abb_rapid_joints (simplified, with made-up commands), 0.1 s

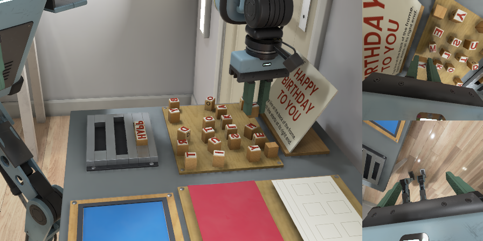R joints 144 49 -86 125 -66 98 -101, 387 -193 194, 0 0 -100, 0 -100 0, 110. L joints 124 40 -92 76 92 -90 1, 615 289 52, 0 0 -100, -57 -82 0, 20. Torso joints 329. Base. Camera 963 -469 493, -50 71 -51, 81 59 4
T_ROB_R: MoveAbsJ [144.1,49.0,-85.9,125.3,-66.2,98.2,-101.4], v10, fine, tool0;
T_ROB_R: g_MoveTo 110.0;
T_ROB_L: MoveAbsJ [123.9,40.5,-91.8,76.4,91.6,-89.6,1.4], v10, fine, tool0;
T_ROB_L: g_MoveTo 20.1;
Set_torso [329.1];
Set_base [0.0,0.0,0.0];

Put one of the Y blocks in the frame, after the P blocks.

T_ROB_L: MoveAbsJ [125.1,40.8,-90.9,77.8,92.1,-91.5,-2.2], v150, fine, tool0;
T_ROB_L: g_MoveTo 0.1;
Set_base [-0.1,-0.1,0.0];
